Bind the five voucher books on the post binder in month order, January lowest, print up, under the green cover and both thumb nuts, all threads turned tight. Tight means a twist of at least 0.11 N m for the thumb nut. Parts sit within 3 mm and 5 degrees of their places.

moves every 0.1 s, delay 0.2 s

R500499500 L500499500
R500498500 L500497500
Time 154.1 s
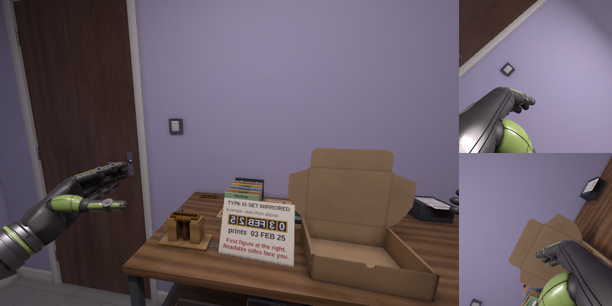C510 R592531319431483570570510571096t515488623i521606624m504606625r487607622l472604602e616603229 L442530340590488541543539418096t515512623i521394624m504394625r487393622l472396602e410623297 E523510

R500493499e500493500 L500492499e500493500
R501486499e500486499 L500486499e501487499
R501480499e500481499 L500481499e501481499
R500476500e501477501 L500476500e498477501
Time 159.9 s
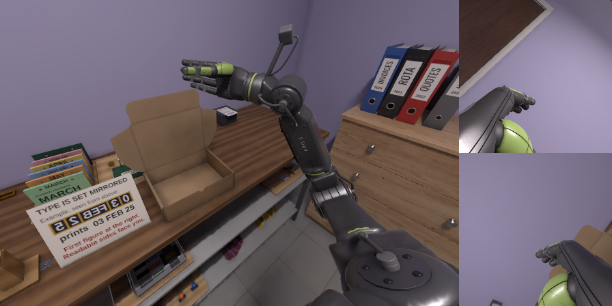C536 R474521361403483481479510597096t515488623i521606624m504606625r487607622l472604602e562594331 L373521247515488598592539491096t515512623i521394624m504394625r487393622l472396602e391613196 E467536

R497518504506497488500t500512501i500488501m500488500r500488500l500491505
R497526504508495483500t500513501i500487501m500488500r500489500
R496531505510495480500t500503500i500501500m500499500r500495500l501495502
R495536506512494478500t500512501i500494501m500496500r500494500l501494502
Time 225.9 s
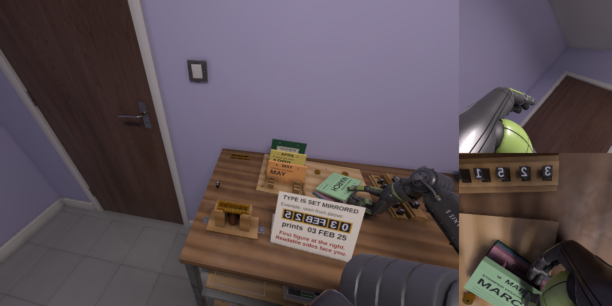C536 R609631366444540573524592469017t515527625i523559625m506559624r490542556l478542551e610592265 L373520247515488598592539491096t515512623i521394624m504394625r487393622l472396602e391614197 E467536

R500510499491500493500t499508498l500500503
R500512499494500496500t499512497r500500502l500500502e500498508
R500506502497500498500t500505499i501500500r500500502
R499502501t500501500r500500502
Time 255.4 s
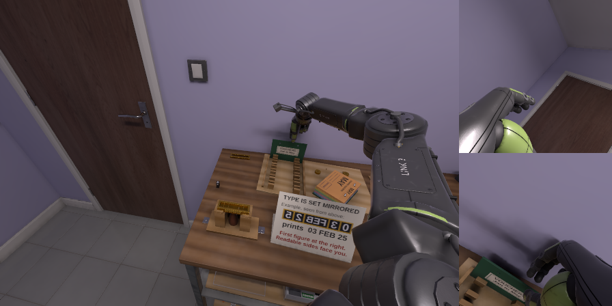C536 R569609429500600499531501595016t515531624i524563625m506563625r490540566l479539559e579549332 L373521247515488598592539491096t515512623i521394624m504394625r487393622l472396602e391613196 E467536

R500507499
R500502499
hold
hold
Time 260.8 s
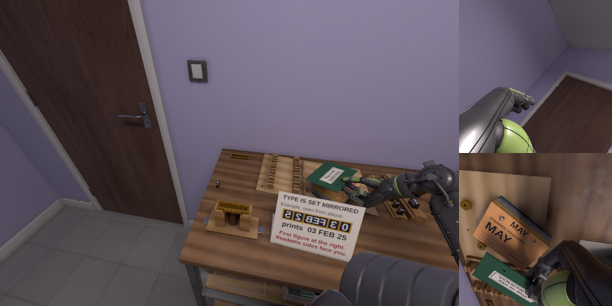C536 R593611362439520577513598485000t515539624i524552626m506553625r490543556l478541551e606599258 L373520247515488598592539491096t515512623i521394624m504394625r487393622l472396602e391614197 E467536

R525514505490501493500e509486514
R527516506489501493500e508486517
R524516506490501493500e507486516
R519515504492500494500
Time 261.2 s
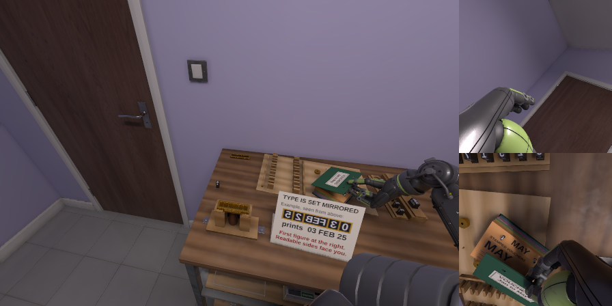C536 R602617363442533574520594474000t515539624i524552626m506553625r490543556l478541551e608595262 L373520247515488598592539491096t515512623i521394624m504394625r487393622l472396602e391613197 E467536

R511513502
R503511501498501499500
R500509500
R499505500500500499500
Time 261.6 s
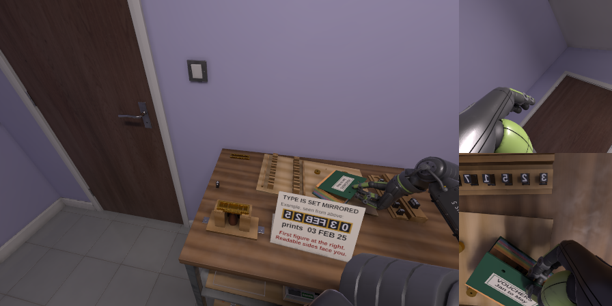C536 R609624365444544571526590465000t515540624i524552626m506553625r490543556l478541551e611591267 L373520247515488598592539491096t515512623i521394624m504394625r487393622l472396602e391613196 E467536

R499503500t501516494i498490496
R499500500
hold
hold
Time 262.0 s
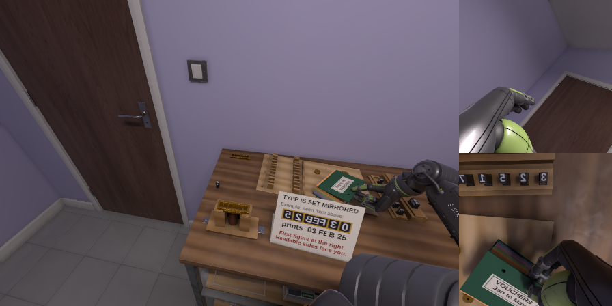C536 R609627365445544571526590464000t515540624i524553626m506553625r490543556l478541551e610591267 L373520247515488598592539491096t515512623i521394624m504394625r487393622l472396602e391614197 E467536

hold
Rt501512496i497492497m500494497
R500500501t500504499i499497499m500498499
R500500501500499500500t500499500i500501500m500501500
Rt500497500i500503500m500503500
R500499500t500495500i500505500m500505500
R502498497t500492500i500511500m500507500r500498504l500499502
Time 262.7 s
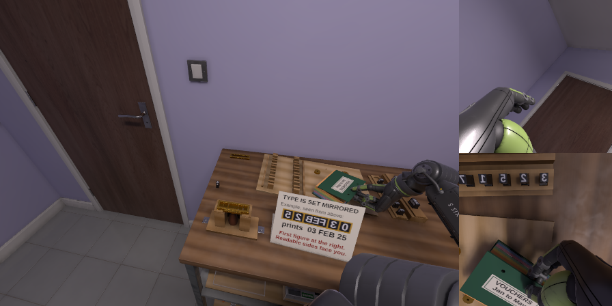C536 R610627365444544570526590465000t515539624i525553626m506554626r490543556l478541551e610591267 L373520247515488598592539491096t515512623i521394624m504394625r487393622l472396602e391614197 E467536

R505497494500500499500t500494500i500508500r500499503l500498505
R506497492t500498500i499504499m500503500r500498507l500499504e499502495
R507495493500500499500i499499499r500500504
R507491498r500500504l501500502
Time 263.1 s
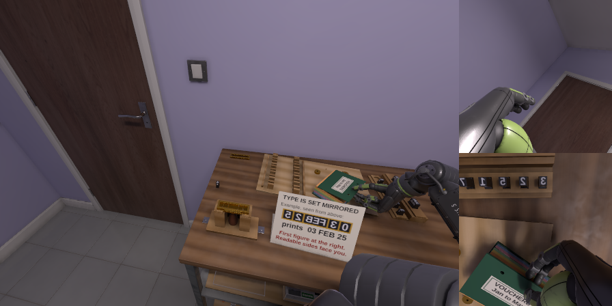C536 R611626364444544570527590465012t515533624i525561626m506560626r490542558l478541552e611590266 L373520247515488598592539491096t515512623i521394624m504394625r487393622l472396602e391613196 E467536

R505490503r500500502
R500492507r500500502l500500502
R495496508r500500502l500500502
R494498507r500500502
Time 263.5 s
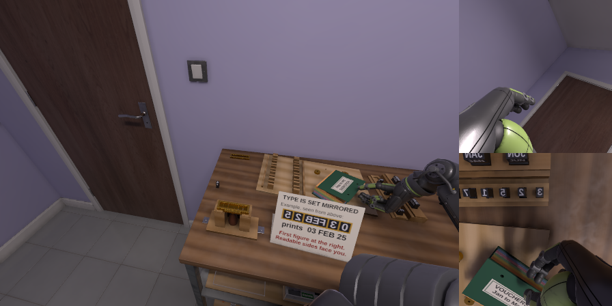C536 R614624362445545570527589465014t515532624i524562625m506562626r490541563l479540557e611590266 L373521247515488598592539491096t515512623i521394624m504394625r487393622l472396602e391614197 E467536

R495499505r500499501
R496500503r500499501
R497501503l501499501
hold
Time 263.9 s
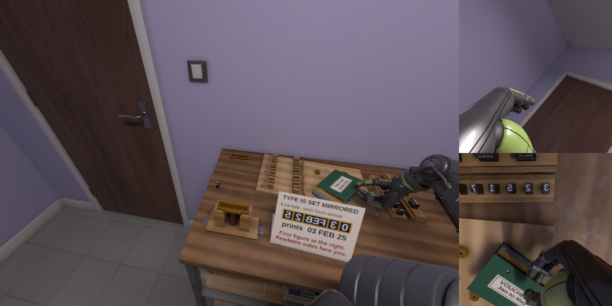C536 R613623365445545570527589465014t515532624i524561625m506562626r490541566l478540559e611589268 L373521247515488598592539491096t515512623i521394624m504394625r487393622l472396602e391614197 E467536

R498499501
R500498499
R501497498
R501498498
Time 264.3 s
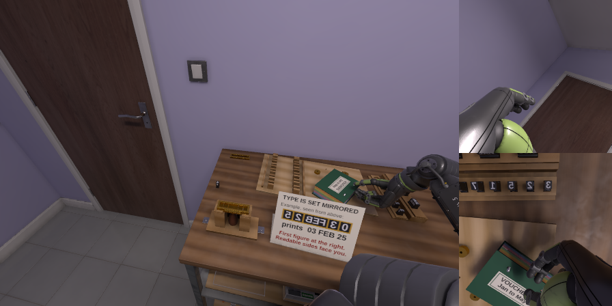C536 R612623366445545570527589465014t515532624i524561625m506562626r490540566l479539560e611589269 L373521247515488598592539491096t515512623i521394624m504394625r487393622l472396602e391614197 E467536

hold
hold
hold
R497494506501493494500t500490500i500509500m500509500e501498507
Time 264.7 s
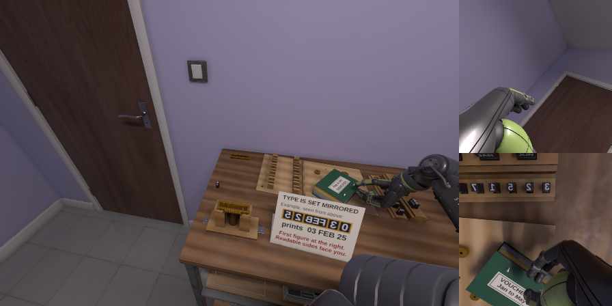C536 R613623365445545570527589465014t515532624i524561625m506562626r490540566l479539560e611589269 L373521247515488598592539491096t515512623i521394624m504394625r487393622l472396602e391614197 E467536

R495489512503484489500e502493514
R493488518504476485500t500492500e503486520
R492491522505471482500e503483523
R490494524506469481500e502483523
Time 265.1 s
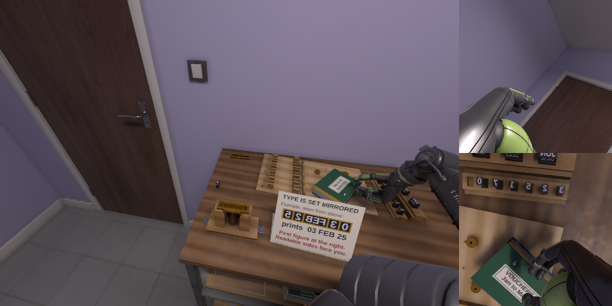C536 R611620369439549562542587473030t515524624i524569625m506569626r490540566l479539560e612587272 L373520247515488598592539491096t515512623i521394624m504394625r487393622l472396602e391613197 E467536

R490497523506469480500e500485523
R490499523506469480500e499485522
R489499523506469481500e498485522
R489499522506469480500e497486521
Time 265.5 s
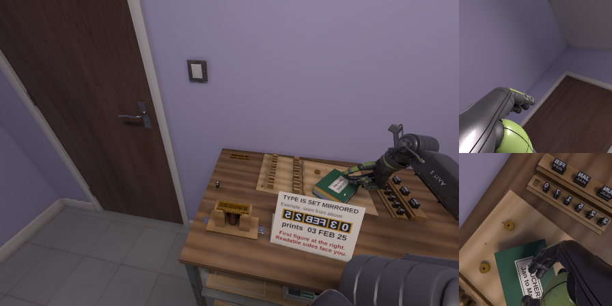C536 R607619378432564536571570508033t515523624i524570625m506570626r490540566l479539560e613580282 L373520247515488598592539491096t515512623i521394624m504394625r487393622l472396602e391613196 E467536

R488499522506469480500e496486520
R488500522506469480500e496485519
R488500522506469481500e495486519
R488501521506469481500e494488518
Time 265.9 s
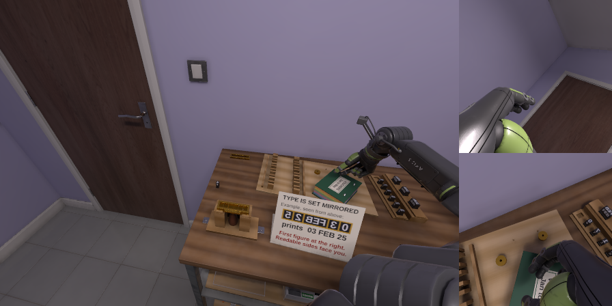C536 R603620387443581512575545549033t515523624i524570625m506570626r490540566l479539560e611573291 L373521247515488598592539491096t515512623i521394624m504394625r487393622l472396602e391614196 E467536

R487500522507469481500e494484517
R487502521506469480500e493481518
R486505519506469480500e493481518
R487507518506471482500
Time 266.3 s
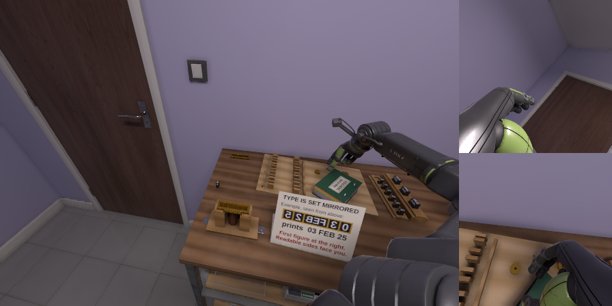C536 R599621397467595498552519583033t515523624i524570625m506570626r490540566l479539560e609566300 L373520247515488598592539491096t515512623i521394624m504394625r487393622l472396602e391613196 E467536

R488508517505473484500
R491506512504480488500
R495504507503487492500
R498502502502494496500
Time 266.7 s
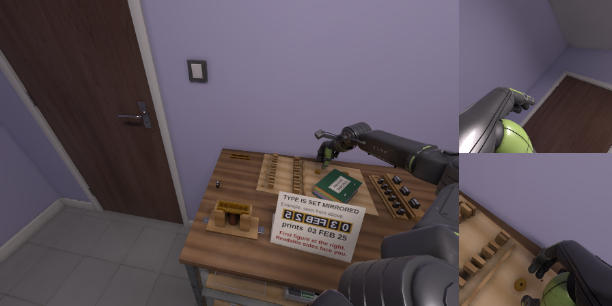C536 R596624405495600498516503599033t515523624i524570625m506570626r490540566l479539560e605560308 L373520247515488598592539491096t515512623i521394624m504394625r487393622l472396602e391613196 E467536

hold
hold
hold
hold
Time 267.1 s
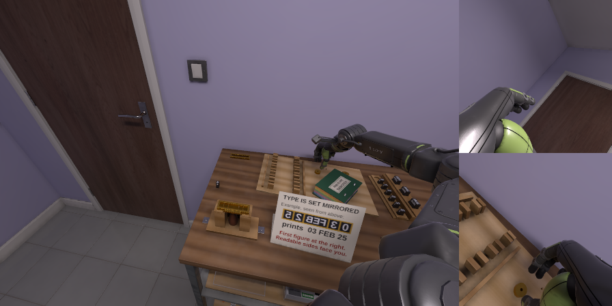C536 R595626406500600500508500600033t515523624i524570625m506570626r490540566l479539560e604559309 L373520247515488598592539491096t515512623i521394624m504394625r487393622l472396602e391613196 E467536

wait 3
R500498498
hold
R499498499
hold
R500503500
R501513501
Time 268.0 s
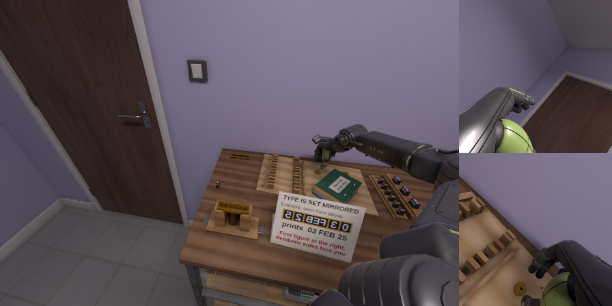C536 R595626406500600500508500600033t515523624i524570625m506570626r490540566l479539560e604559309 L373520247515488598592539491096t515512623i521394624m504394625r487393622l472396602e391613196 E467536

R501520501
R501523500
R500519499
R500513499
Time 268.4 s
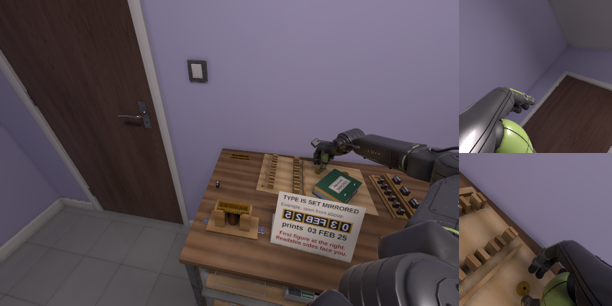C536 R596631406500600500508500600033t515523624i524570625m506570626r490540566l479539560e602559311 L373520247515488598592539491096t515512623i521394624m504394625r487393622l472396602e391613196 E467536

R499507499
hold
hold
Rt500506500i500495500m500494500
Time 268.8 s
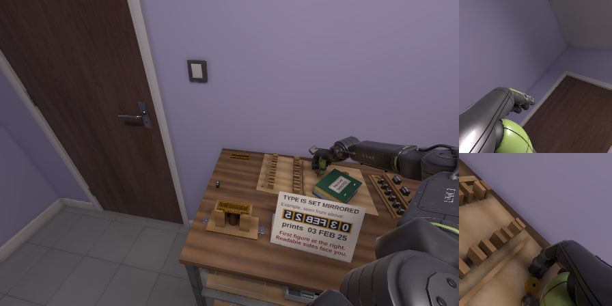C536 R596638407500600500508500600033t515523624i524570625m506570625r490540566l479539560e600559314 L373520247515488598592539491096t515512623i521394624m504394625r487393622l472396602e391613196 E467536

Rt500511500i500489500m500489500
Rt501504499i500498500m500498499
Rt501513497i499495499m500495498r500500498l500501498
Rt502520494i499493498m499492496r500500497l500500497
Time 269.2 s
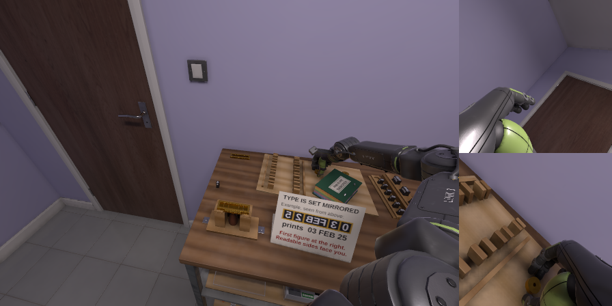C536 R596638407500600500508500600024t515527624i524566625m506566626r490540566l479539560e601559314 L373520247515488598592539491096t515512623i521394624m504394625r487393622l472396602e391613196 E467536

Rt502522493i499491497m499489496
Rt501518494i499491497m499488496r500500497l501500497
Ri498491497m500487495r500500497
Rt500511497i499495499m500491497l501501498
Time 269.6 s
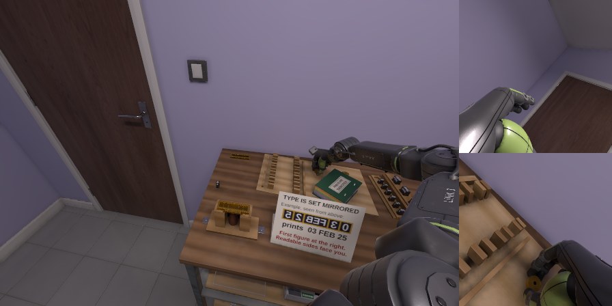C536 R596638407500600500508500600016t516533623i524563625m506565625r490540564l479539557e601559314 L373520247515488598592539491096t515512623i521394624m504394625r487393622l472396602e391613196 E467536

Rr500500497l500500498
Rt500513496m500491497l500500498
Rt500516495i499493498m500489496r500500497l500500498
Rt500518493i499492497r500501497l500501498
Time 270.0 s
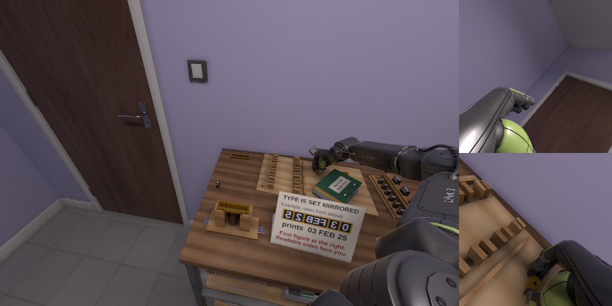C536 R596638406500600500508500600016t516533624i523562625m506565625r490540561l479540554e601559314 L373520247515488598592539491096t515512623i521394624m504394625r487393622l472396602e391613196 E467536

R499498499t501519493m499488495
R500489499t500516495i499494498m499490496l500501499
R500479499t500512496i499496499m500491497r499501499l500501499
R500469495500501500500
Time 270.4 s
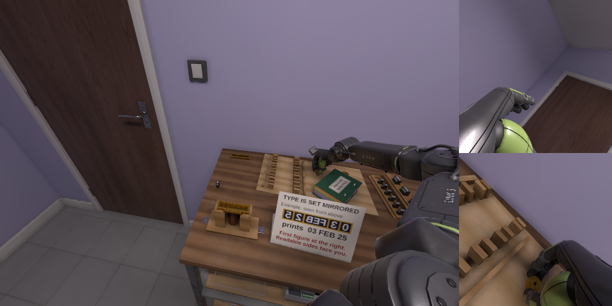C536 R596637406500600500508500600015t516533624i524562624m506564625r491541557l479540552e601559313 L373520247515488598592539491096t515512623i521394624m504394625r487393622l472396602e391613196 E467536

R500464489r499501499l500501499
R502465479500501500500r500502499
R504470469500502500500t500515495i499494498m499490496
R505479461500503500500t500517494i499493498m499489495
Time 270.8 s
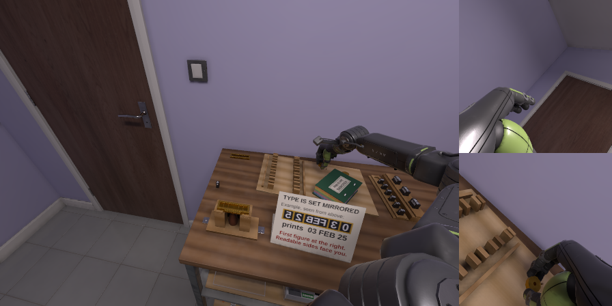C536 R596624403500600500509500600016t515532624i523562625m507564625r490542556l478542551e605560307 L373520247515488598592539491096t515512623i521394624m504394625r487393622l472396602e391613196 E467536

R506488456500502500500t500519493i499492497m499488494
R506495454500502500500m500488495
R506499453500502500500t500520493m500488495
R505501455499502500500i499493498
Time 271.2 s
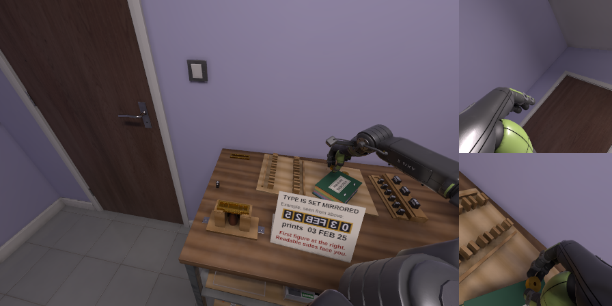C536 R599617386500600501513499599015t515532624i523561624m506564625r490543556l478542551e613566290 L373520247515488598592539491096t515512623i521394624m504394625r487393622l472396602e391613196 E467536

R505501459499502501500
R503501470499502501500
R501500482e501504482
R500500492t501517495i499495499m499489496e500504492
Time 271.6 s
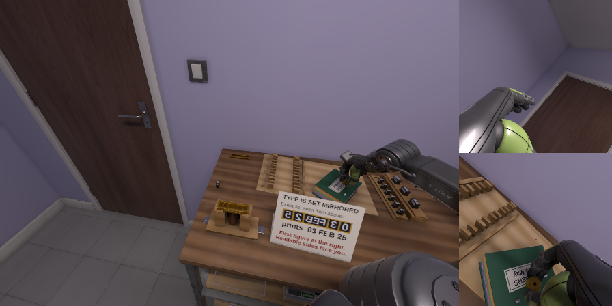C536 R601617367500600501516499599015t515532624i524561624m507564625r490543556l478542551e617568272 L373520247515488598592539491096t515512623i521394624m504394625r487393622l472396602e391613197 E467536

Rt500514496i499497499m499491497
Ri499496499
Rm500490496
hold
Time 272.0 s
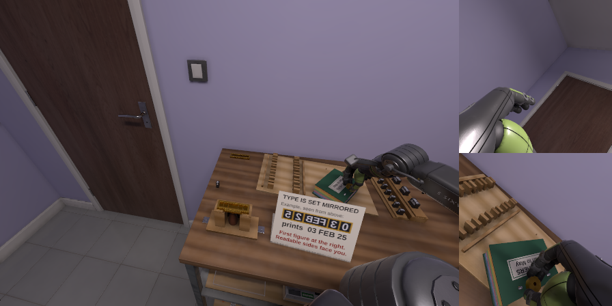C536 R601617364500600500517500599016t515532624i523562625m506564625r490543556l478542551e617569267 L373520247515488598592539491096t515512623i521394624m504394625r487393622l472396602e391613196 E467536

hold
hold
R499500501
hold
hold
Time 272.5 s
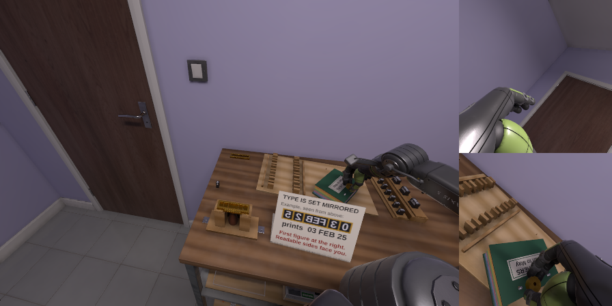C536 R601617364500600500517500599016t515532624i523562625m506564625r490543556l478542551e617569267 L373520247515488598592539491096t515512623i521394624m504394625r487393622l472396602e391613196 E467536

hold
R498503500
R497507499
R497509499
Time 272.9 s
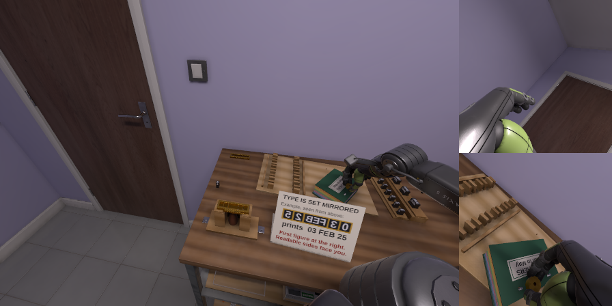C536 R601618364500600500517500599016t515532624i523562625m506564625r490543556l478542551e617569267 L373520247515488598592539491096t515512623i521394624m504394625r487393622l472396602e391613196 E467536

R498509500
R498509500
R499507500
R499505500
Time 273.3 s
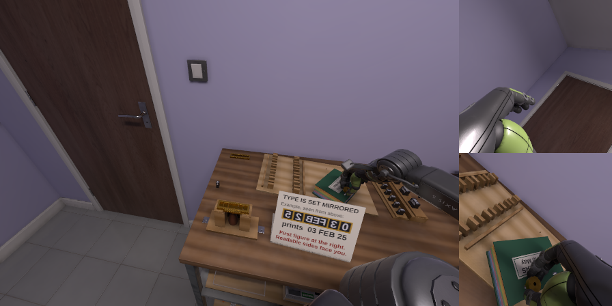C536 R601622364500600500517500599016t515532624i523562625m506564625r490543556l478542551e617569267 L373520247515488598592539491096t515512623i521394624m504394625r487393622l472396602e391613196 E467536

R499503500
Re499505500
hold
hold
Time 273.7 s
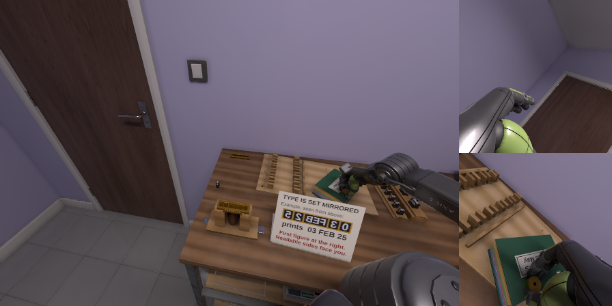C536 R600625364500600500517500599016t515532624i523562625m506564625r490543556l478542551e617569268 L373520247515488598592539491096t515512623i521394624m504394625r487393622l472396602e391613196 E467536

hold
R500500500500520500500e498508506
R501500500500540499500t500512496i500497499e497510516
R501499501501549499500
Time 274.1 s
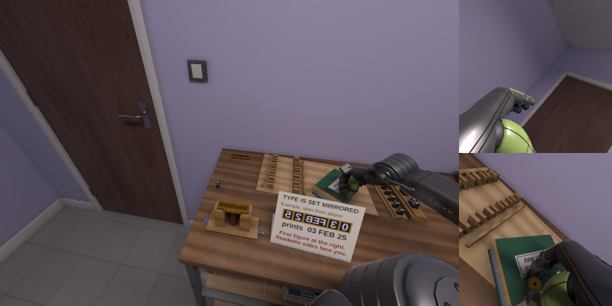C536 R601625364500600499521501598016t515532624i523562625m506564625r490543556l478542551e617571268 L373520247515488598592539491096t515512623i521394624m504394625r487393622l472396602e391613197 E467536

R501499501501553499500t500514495i499496499e495497539
R501498500501555500500t500517495i499496499m499489496
R502498500500555500500t501519493i499494498m499488495e489473553
R501499500500555499500
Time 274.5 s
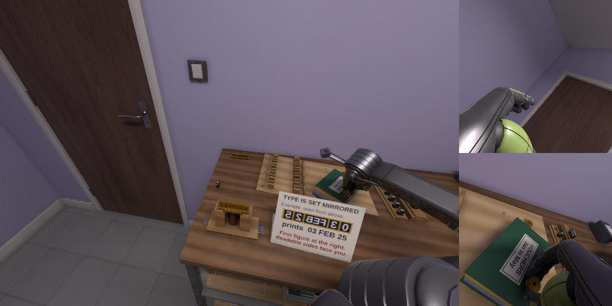C536 R601626364500600500576500565016t515532624i524561625m506564625r490543556l478542551e615573279 L373521247515488598592539491096t515512623i521394624m504394625r487393622l472396602e391614196 E467536

R499499499500554499500m500487495
R499499499500554500500t501518494
R499499498500554500500t500516495m500488496
R499498498500537500500t500507498i499497499m499494498
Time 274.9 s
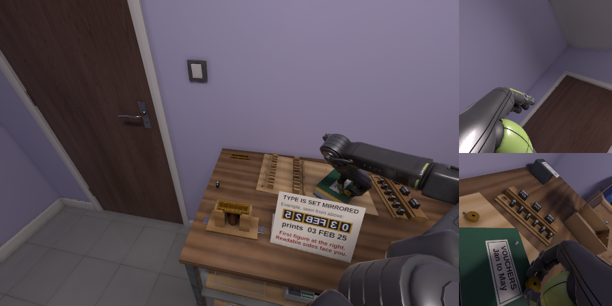C536 R601626364500600500598500478015t515533624i524562625m506564625r490543556l478542551e609563300 L373520247515488598592539491096t515512623i521394624m504394625r487393622l472396602e391613196 E467536

Rt499500500i500501500m499500500
R498499499500485501500t500498500i500503500m499502500
R498499499500461501500t500496500i500504500m500504500
R499499499500448501500
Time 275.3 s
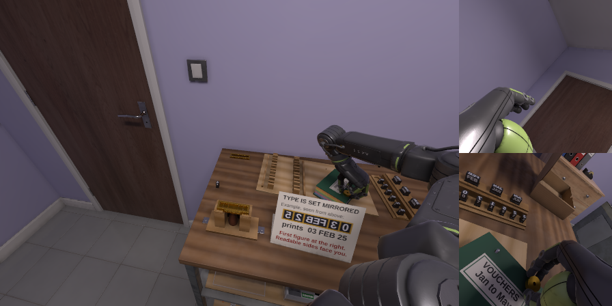C536 R601625364500600499581499441018t515532624i524563625m506566626r490543556l478542551e603558310 L373520247515488598592539491096t515512623i521394624m504394625r487393622l472396602e391613196 E467536

R499499499500446500500
R499499499500446500500t500498500
R499499499500446501500t500498500i500501500r500499502l500499501
R499499499500446501500t500498500r500498506l501498505e515507449
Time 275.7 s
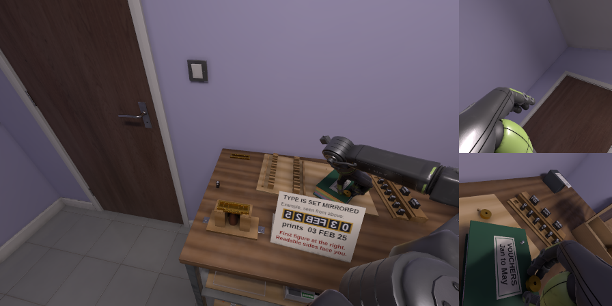C536 R601625364500600499599500514025t515528624i524566625m506569626r490543556l478542551e610562298 L373520247515488598592539491096t515512623i521394624m504394625r487393622l472396602e391613196 E467536

R499499499500446501500i500501500m500499499r500498504l501497505
R499499499500447501500t500499500r500499507l501499506e507500459
R498500499500448501500i500501501r500499505e505485470
R499499500501462501500l500500503e503477485
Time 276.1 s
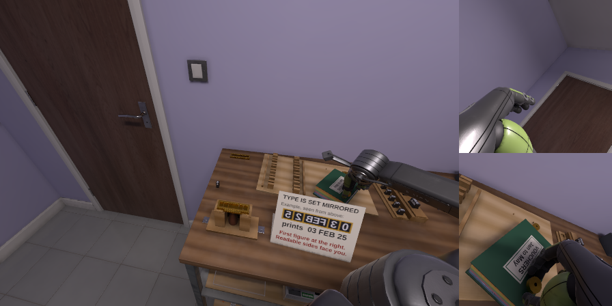C536 R601625364500600499557501582027t515526624i524567625m506568625r490541561l479539555e617564278 L373520247515488598592539491096t515512623i521394624m504394625r487393622l472396602e391613197 E467536

R500498501501484501500r500500502
R499499501501497501500l500500501
Rr500500501l500500501
R499500500500500500500i500497499
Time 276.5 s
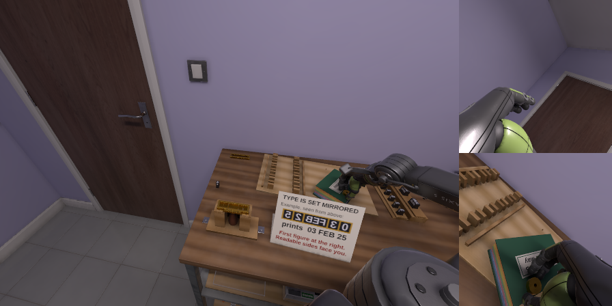C536 R601625364501600500517500599027t515526624i524568626m506568625r490540565l479539558e618558270 L373520247515488598592539491096t515512623i521394624m504394625r487393622l472396602e391614197 E467536

R501500500t500504500i500493499m500496500
R503499499500501500500i500494500
R503499499500502500500m500496500
R501499500500502500500t500499500i500501500m500501500
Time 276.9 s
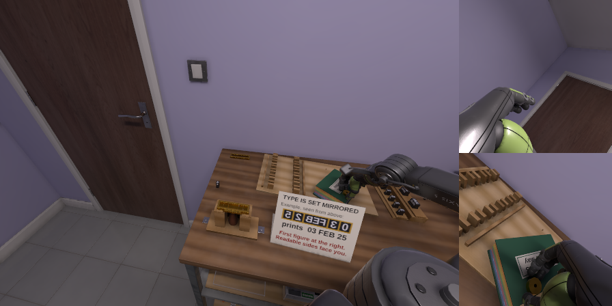C536 R601625364500600500517500599023t515527624i524564625m506566625r490540566l478539559e618558270 L373520247515488598592539491096t515512623i521394624m504394625r487393622l472396602e391613197 E467536

R500500500500513500500t501514496i498493497m500494497r500500498l500500499e499507504
R500499500500532500500t502526490i497487495m500489495r500500497l501500497e498512512
R500498501500545499500t503530487i497484494m500486494
R500498502500550499500t504529488i498483494r500500497e494506536
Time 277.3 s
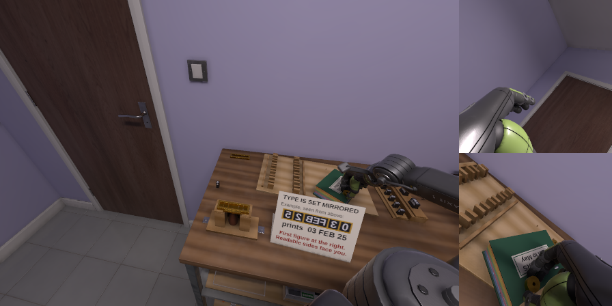C536 R602625364500600500532500595018t515530624i524563625m506563624r490540565l478539559e618559270 L373520247515488598592539491096t515512623i521394624m504394625r487393622l472396602e391613197 E467536

R499498502501553499500t505532486i498482493m499487494r500500497l501500498
R499498501501554499500t505532485l501500498
R499498501500554499500t505530487i496485494m499488495r500500497l500500498
R499498501500554500500t504525490i496487495m500489495l500500498
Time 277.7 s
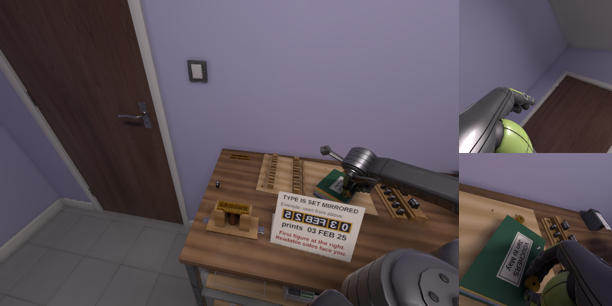C536 R602626364500600500589500546015t514532623i525561625m506562624r490540562l479539556e615562284 L373521247515488598592539491096t515512623i521394624m504394625r487393622l472396602e391614197 E467536

R499497501500554500500t504522492i497488496m500490496r500500497l500500498
R499498500500554500500t504520493i498489496m500491496l500501498
R498498499500545500500t502512496i498493498m500495498l500500499
R498497499500523500500t500502500i499499500m500499500r500500501l500500501
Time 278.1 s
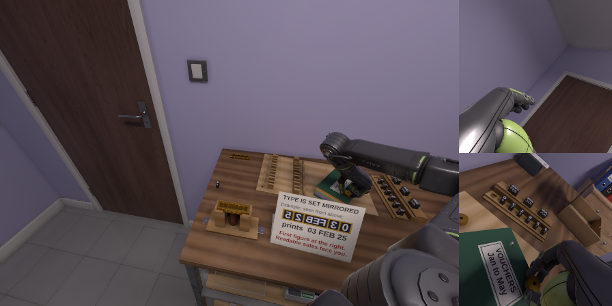C536 R602626364500600501594500466015t515532623i524562625m505562624r491540559l479539553e608560303 L373521247515488598592539491096t515512623i521394624m504394625r487393622l472396602e391614196 E467536

R498497499499497500500t499498500i500501500m500502500
R499498499499471501500t499497500i500503500m500504500
R500499499500453501500t499497499i500503499e518507470
R500499499500447501500
